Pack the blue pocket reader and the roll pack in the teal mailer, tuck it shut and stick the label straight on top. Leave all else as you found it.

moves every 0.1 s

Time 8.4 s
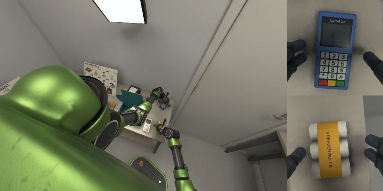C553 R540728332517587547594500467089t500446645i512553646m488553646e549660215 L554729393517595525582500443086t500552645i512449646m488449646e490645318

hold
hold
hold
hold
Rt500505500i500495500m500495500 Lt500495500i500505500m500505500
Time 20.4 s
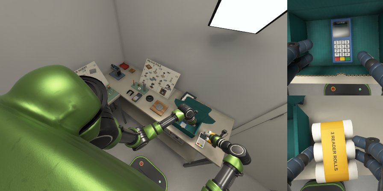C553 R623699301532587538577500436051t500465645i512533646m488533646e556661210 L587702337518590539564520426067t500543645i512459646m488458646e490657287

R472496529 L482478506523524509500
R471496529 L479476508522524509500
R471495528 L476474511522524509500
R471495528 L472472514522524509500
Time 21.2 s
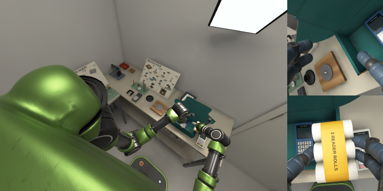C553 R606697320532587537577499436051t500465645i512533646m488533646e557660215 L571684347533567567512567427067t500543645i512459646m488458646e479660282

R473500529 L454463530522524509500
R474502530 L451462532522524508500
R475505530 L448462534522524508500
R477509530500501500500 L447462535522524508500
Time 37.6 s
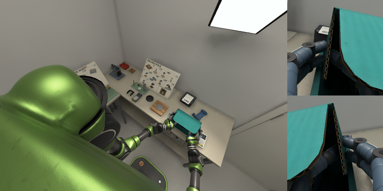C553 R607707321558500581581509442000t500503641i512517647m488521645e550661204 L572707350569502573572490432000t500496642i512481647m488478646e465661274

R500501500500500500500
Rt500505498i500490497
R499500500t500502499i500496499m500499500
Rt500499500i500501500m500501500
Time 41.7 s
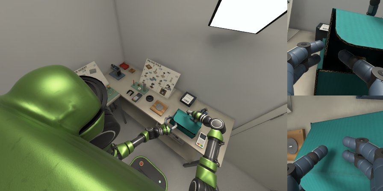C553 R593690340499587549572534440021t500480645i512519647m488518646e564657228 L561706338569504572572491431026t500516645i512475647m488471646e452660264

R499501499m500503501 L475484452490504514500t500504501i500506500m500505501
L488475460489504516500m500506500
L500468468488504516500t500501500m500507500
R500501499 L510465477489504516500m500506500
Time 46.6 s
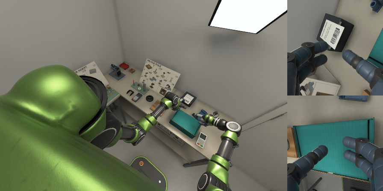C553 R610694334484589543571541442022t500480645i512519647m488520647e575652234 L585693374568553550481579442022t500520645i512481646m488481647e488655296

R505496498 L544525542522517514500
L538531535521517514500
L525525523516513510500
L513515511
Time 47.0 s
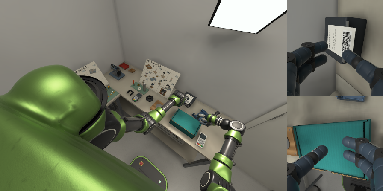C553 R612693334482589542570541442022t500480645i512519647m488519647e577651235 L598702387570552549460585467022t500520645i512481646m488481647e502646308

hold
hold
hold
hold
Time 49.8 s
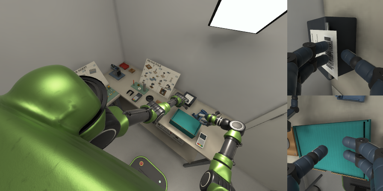C553 R612693334482589542570541442022t500480645i512519647m488519647e577651235 L603716391571554545454584471016t500517645i512483646m488484647e513634318

Lt500495500i500505500m500506500
Lt500495500i500505500m500506500
Lt500495500i500505500m500506500
Lt500495500i500505500m500501499
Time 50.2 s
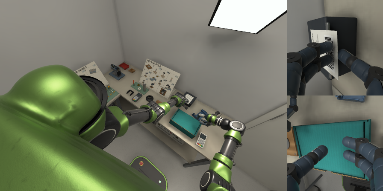C553 R612693334482589542570541442022t500480645i512519647m488519647e577651235 L603716391571554545454584471005t500511645i512489647m488490648e513634318

Lt500495500i500505500m500500499
Lt500499500i500501500m500504499
Lt500494497i500506497m500510497
Lt500489494i500511495m500514495
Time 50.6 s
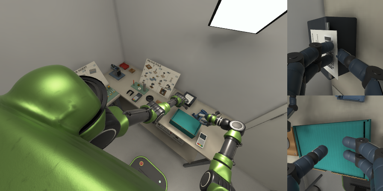C553 R612693334482589542570541442022t500480645i512519647m488519647e577651235 L603716391571554545454584471002t500509646i512490647m488490647e513634318

Lt500484492i500513494m500515494
L498499498t500486493i500512495
L495493495502500497500t500486493
L491485492504500493500t500487493i500512494
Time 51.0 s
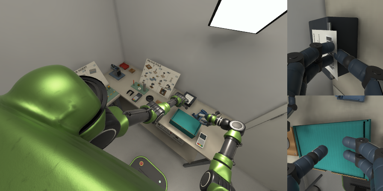C553 R612693334482589542570541442022t500480645i512519647m488519647e577651235 L603715391572553546455585472000t500507644i512491646m488492647e512635317

L485475485507500489500
L479466479509500486500t500489494
L476458475511500483500
L474455473511501482500
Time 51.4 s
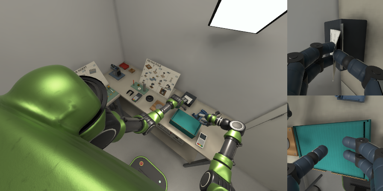C553 R612693334482589542570541442022t500480645i512519647m488519647e577651234 L598706386578539550467592479000t500505643i512492645m488494646e498649304

L475456467509501483500
R500500500 L478458461507502485500
L483462451507499489500
L487467442508496492500
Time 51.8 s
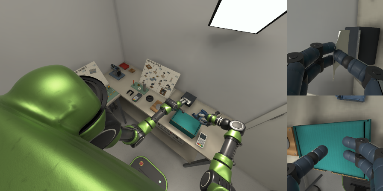C553 R612693334482589542570541442022t500480645i512519647m488519647e577651235 L591692374583522552482598487000t500505643i512492645m488494646e483658290

L492479434509494494500
L495491431507494495500
L496505431504495497500
L496516433501497498500
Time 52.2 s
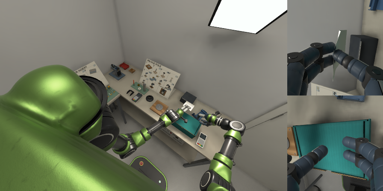C553 R612693334482589542570541442022t500480645i512519647m488519647e577651235 L589687354580513558488599494000t500505643i512492645m488494646e472661278

L494526436498499501500
L493529442496501502500
L493522459496502502500
L495513477
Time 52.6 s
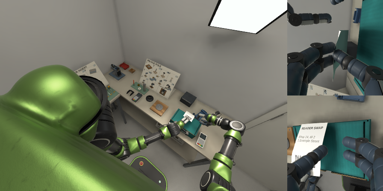C553 R612693334482589542570541442022t500480645i512519647m488519647e577651235 L588696335579516558486599491000t500505643i512492645m488494646e465661274

hold
L499501498
hold
hold
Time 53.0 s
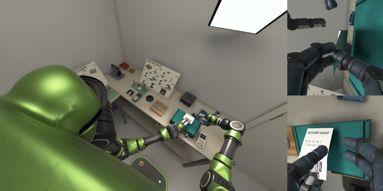C553 R612693334482589542570541442022t500480645i512519647m488519647e577651235 L587697333580517558486599490000t500505643i512492645m488494646e464661273

hold
hold
L500499500
hold
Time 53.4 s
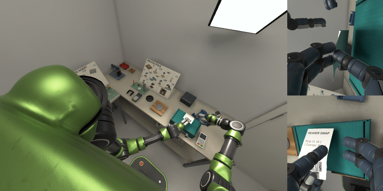C553 R612693334482589542570541442022t500480645i512519647m488519647e577651235 L587697333580517557486599490000t500505643i512492645m488494646e464661273

hold
Lt500490495i500511495
hold
hold
R493501511 L499504499500498500500
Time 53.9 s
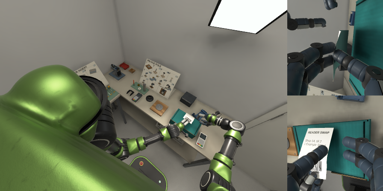C553 R612693334482589542570541442022t500480645i512519647m488519647e577651235 L587697333580517558486599490000t500505644i512493645m488494646e464661273

R488503522 L500509498500497500500
R483506530 L500512498500496500500
R482509531 L500512498
R483510528500501500500 L499511498498498502500
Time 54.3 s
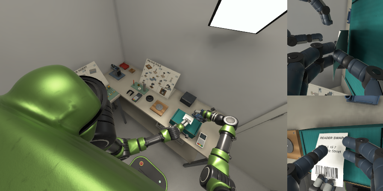C553 R607696343482589541570541442022t500480645i512519647m488519647e577649240 L588701333578517560486598490000t500505644i512493645m488494646e465661274

R484511524 L499509498497499504500
R487512519 L498507497494500507500
R488514515 L498506497492500510500
R489516511 L498504497489500513500
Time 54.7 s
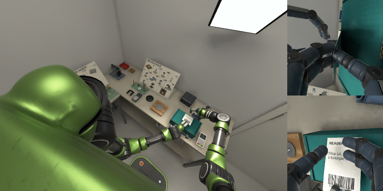C553 R603700350483589541570541441022t500480645i512519647m488519647e577647244 L587704332576527559479596483000t500505644i512493645m488494646e467661274

R489518509 L498503497488500515500
R490520505 L498502497491500512500
R491521502
R493520500 L499500499498500503500t500491496m500512494
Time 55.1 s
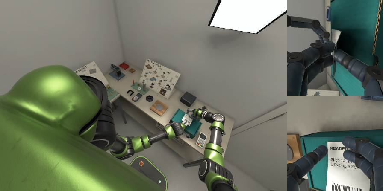C553 R600707352483589541570541441022t500480645i512519647m488519647e577646246 L587705331571542556467591474000t500505644i512493645m488494646e471661275

R496518499
R498512499
R499508499
Rm500505502 Lt500493497i500510496m500509496
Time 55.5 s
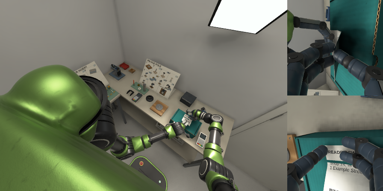C553 R600710352483589542570541441018t500480645i512518646m488513644e577646248 L587705332571542556467591474000t500506644i512492646m488495646e472661276

Rm500507503 Lt500494497i500509496m500507496
Rm500509504 Lt500495498m500507497
Ri500502501m500510504
Rm500511504 Lt500497499i500504498m500503498
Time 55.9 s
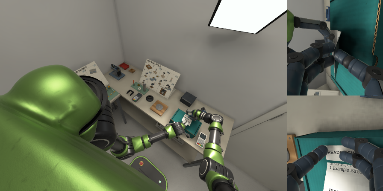C553 R600710352483589541570541441018t500480645i512518646m488513644e577645248 L587705332571542556467591474000t500506644i512492646m488495646e472661276

Rm500512505 Lt500499500i500500501m500500499
Ri500503501m500514505 Lt500501500i500498500m500498500
Rm500515505 Lt500503500i500497500m500497500
Rm500516505 Lt500504499i500496499m500496500
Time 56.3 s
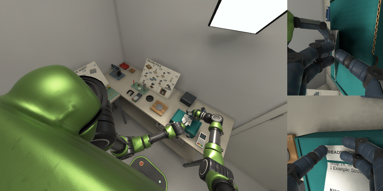C553 R600710352483589541570541441019t500480645i512519646m488514644e578645248 L587705332571542556467591474000t500508644i512490646m488492646e472661276

R498505499m500517505 Lt500508500i500494500m500492500
Rm500517506 Lt500509501
Ri500502501m500518506 Lt500509502i500497501m500495501
Rm500519506 Lt500507502m500497501
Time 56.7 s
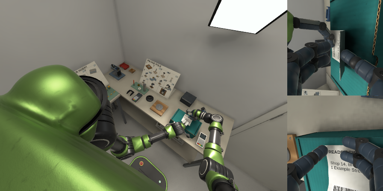C553 R600710352483589542570541441020t500480645i512519647m488515645e578645248 L587705332571542556467591474016t500518645i512485646m488485646e472661276

Ri500502501m500520506
Rm500521506 L496499497i500499500
Rm500522506 L492499491
Rm500523506 L485499483500498500500t500499500
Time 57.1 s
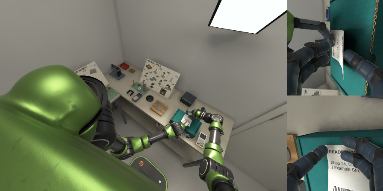C553 R600709352482589542570541441020t500480645i512520647m488515645e578645248 L586705331571542556467591474020t500522647i512484647m488484647e471661276

L478500474500495500500
Rm500524506 L473506468500491500500t500497499
Rm500525506 L471517466500488500500t500497499
R499506499 L477530474500487500500
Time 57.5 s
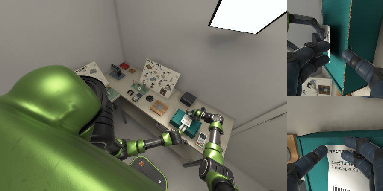C553 R600709353483589542570541441021t500480645i512520647m488516646e578645248 L578708321565542563469591471017t500518646i512484647m488484647e464661274

R499506499i500499499m500526505 L489540486500488500500
R499505499m500526505 L500542499500491500500t500499500
R499504499m500527505 L508536508500494500500
R498504496 L508525510
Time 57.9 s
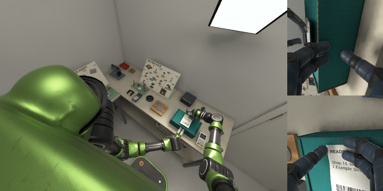C553 R600709353482589541570541441021t500480645i512519646m488517646e578645248 L577720320558542569473591468016t500517645i512484647m488484647e465661274

R495504492m500527505 L507513508
R491505487 L504505504
R487506482
R483507478
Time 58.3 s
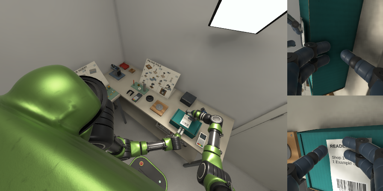C553 R598708349483589542570541441023t500480645i512519646m488521648e575648244 L578723322558542570473591468016t500517645i512484646m488485647e468661274

R481507476m500524503
R479508474
R477509472m500522503 Lm500499500
R474509470m500520503
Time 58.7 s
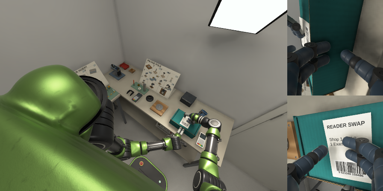C553 R592708343484589542570541441024t500480645i512519646m488523648e570653237 L578723322558542570473591468016t500517645i512484646m488485646e468661274

R473509468
R476508471m500519502
R483508480m500518502
Rm500517503 Li500499501
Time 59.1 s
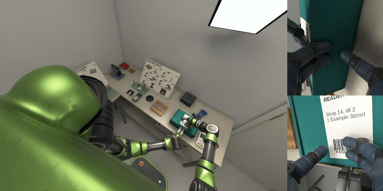C553 R586709335483589542570541441024t500480645i512519646m488523647e564657228 L578723322558542570473591468016t500517645i512484646m488485646e468661274

Rm500516503
Rm500515503 Lm500498500
Rm500514503
R497505497t500495500i500505500m500519502 L499499499t500504500i500494501m500494501
R497496497t500486500i500513500m500528500 L495497495t500513500i500484500m500484500
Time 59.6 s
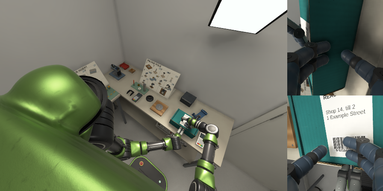C553 R585709335483589542570541441028t500478645i512522646m488524647e564657227 L578723322558542569473591468020t500519645i512483647m488482646e468661274

R498484496t500482500i500518500m500536499 L488493490t500516500i500477500m500477500
R502470492t500486500m500537498 L475485488i500477499m500478499
R506460486m500528497 L463477490i500489500m500490500
R511456475500500498500m500500499 L453470496i500501500m500501500
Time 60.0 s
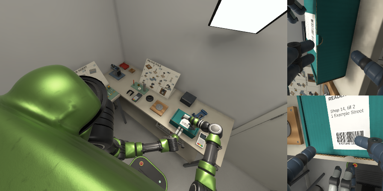C553 R586700332483589542570541441070t500462646i512537646m488560645e562658225 L570718318558543569472590467055t500533645i512461646m488461646e460661273

R515459463500500496500m500483501 L448466503499500501500i500505500m500505500
R520465445500501493500m500480501 L444464511498500502500i500505500m500505500
R525470428499501490500m500486501 L442462518497500503500
R531476409499502487500m500493500 L440460526496500503500
